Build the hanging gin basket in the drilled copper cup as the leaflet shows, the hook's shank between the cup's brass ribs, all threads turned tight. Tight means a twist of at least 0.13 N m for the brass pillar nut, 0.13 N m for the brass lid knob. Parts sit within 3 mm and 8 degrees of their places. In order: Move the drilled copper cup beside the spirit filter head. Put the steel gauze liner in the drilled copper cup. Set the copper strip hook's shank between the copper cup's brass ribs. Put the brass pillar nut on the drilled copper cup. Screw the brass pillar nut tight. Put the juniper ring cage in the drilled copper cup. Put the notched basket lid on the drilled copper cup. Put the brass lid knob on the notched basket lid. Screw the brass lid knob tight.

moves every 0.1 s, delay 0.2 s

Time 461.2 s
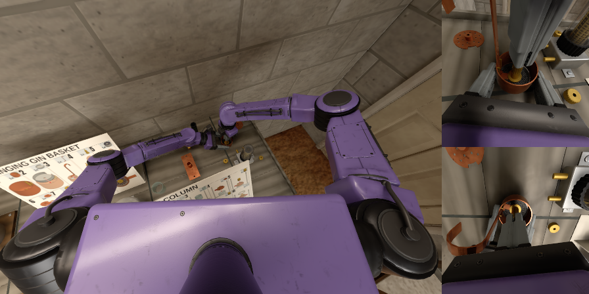C566 R510672340500600500549500413003e579578312 L511683340587547513515500401066e411613283 E498566

R500500500500574500500e495490502
R500500500500574500500
R500500500500573500500e494489502 L500500500
R500500499500573500500e494489502
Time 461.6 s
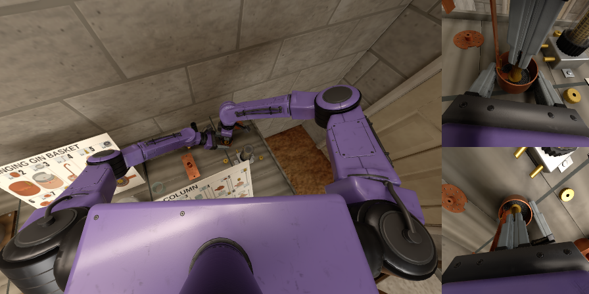C566 R510672340500600500474500404003e577575312 L510683340587547513515500401066e411613283 E498566

R500499499500574500500
R500499499500574500500e493489502
R500499500500574500500
R500499500500574500500e491489502
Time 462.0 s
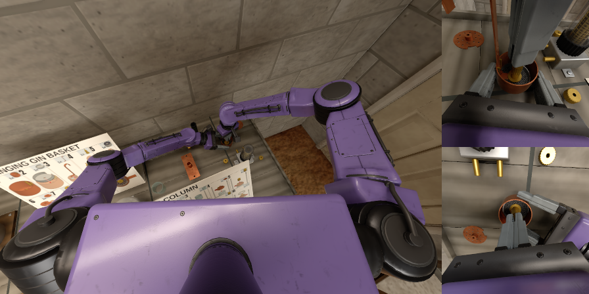C566 R510673340500600500414500449003e575572313 L511683340587547513515500401066e411613283 E498566

R500499500500574500500
R500499500500574500500e491487501
R500499499500573500500
R500499499500574500500e488486501
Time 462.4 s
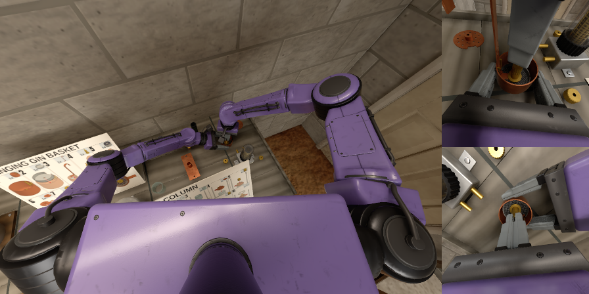C566 R510672340500600500403500524003e573568314 L510683340587547513515500401066e411613283 E498566

R500499499500570500500
R500499500500552499500
R500499500500531500500
hold
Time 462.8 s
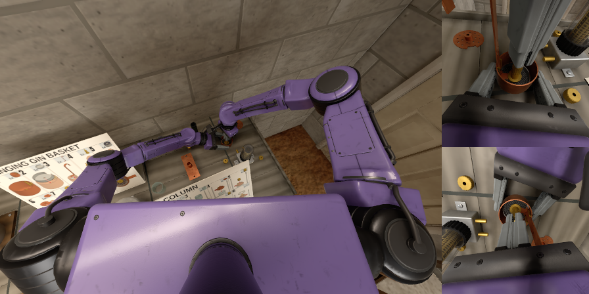C566 R510673340500600500446500584003e569564314 L510683340587547513515500401066e411613282 E498566

hold
hold
hold
hold
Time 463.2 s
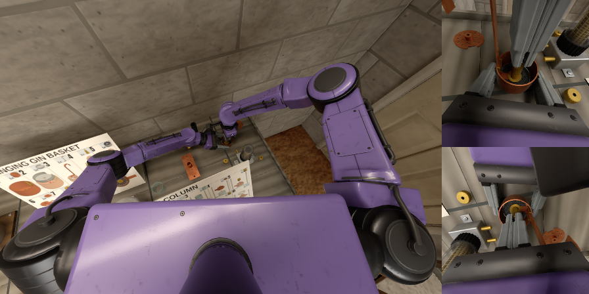C566 R510673340500600500463500593003e567562314 L510683340587547513515500401066e411613283 E498566

hold
hold
R500498499
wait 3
R499499499500500500510
R499499500500500500509
R500499500
hold
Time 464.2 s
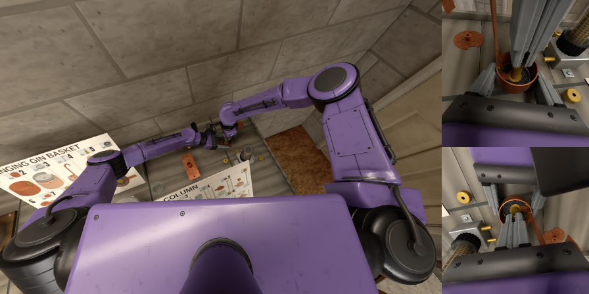C566 R510672340500600500463500593014e567562314 L510683340587547513515500401066e411613283 E498566

R501500500500497500500e503503500
R501500500500479500500e506506500
R500500500500458500500e510512500
R500500500500440500500
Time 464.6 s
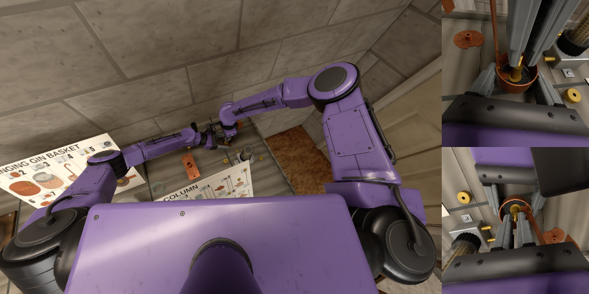C566 R510672340500600500462500592012e567561314 L510683340587547513515500401066e411613283 E498566

R500500500500431500500e512517500
R500500499500427500500
R501500500500426500500e511517499
R500500500500426500500
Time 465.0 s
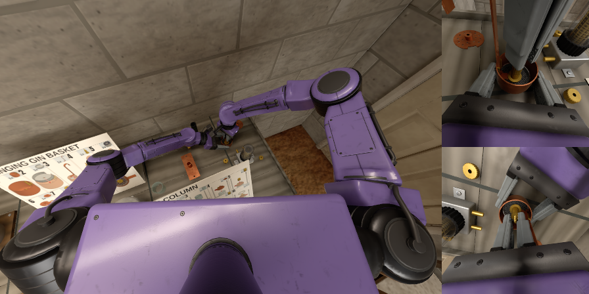C566 R510672340500600500417500556012e570565314 L510683340587547513515500401066e411613283 E498566

R500500500500427500500e511516498
R500500500500427500500
R500500499500427500500
R500499500500426500500e507512498
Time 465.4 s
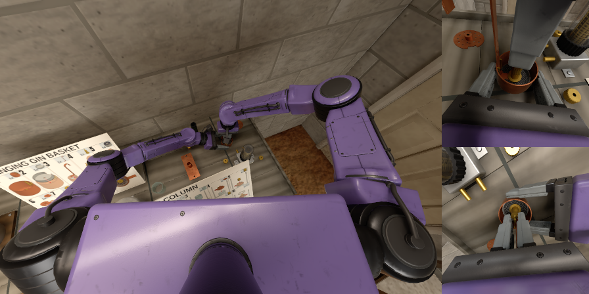C566 R510672340500600500402500481012e574569313 L510683340587547513515500401066e411613283 E498566

R500500500500426500500
R500500500500426500500e508513497
R501500500500427500500
R500500500500427500500e507512497
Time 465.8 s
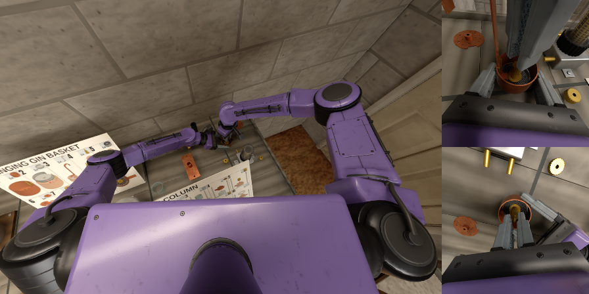C566 R510672340500600500443500418012e576573313 L511683340587547513515500401066e411613283 E498566

R500500499500427500500
R500500500500426500500e507510497
R500500500500426500500
R500500500500426500500e505512497
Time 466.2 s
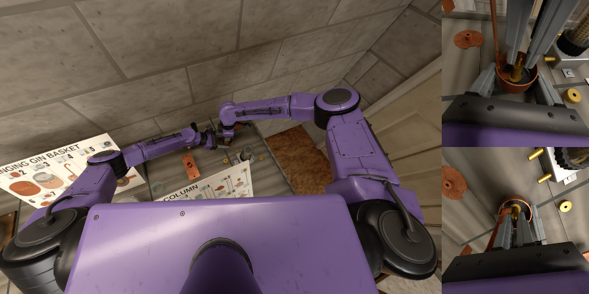C566 R510672340500600500516500401012e578577312 L511683340587547513515500401066e411613283 E498566

R500500500500426501500
R500500500500426501500
R500500500500427500500e504509497
R500499500500427500500
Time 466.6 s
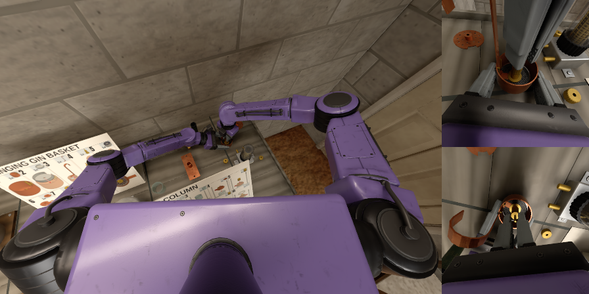C566 R510672340500600500581500441012e579580311 L511683340587547513515500401066e411613283 E498566

R500500500500427500500e504510497
R500500500500426500500
R500500500500430500500e504508497
R500500499500448500500
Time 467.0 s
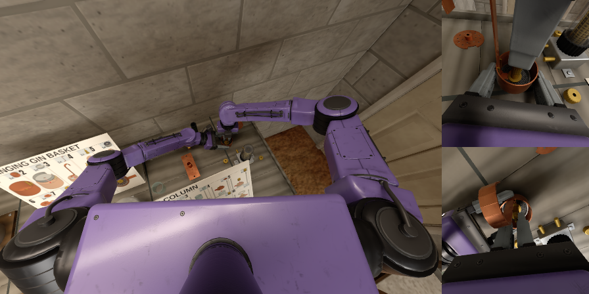C566 R510672340500600500599500514012e580582311 L511683340587547513515500401066e412613283 E498566

R500500499500469501500
hold
R500500500
R500500500500499500500
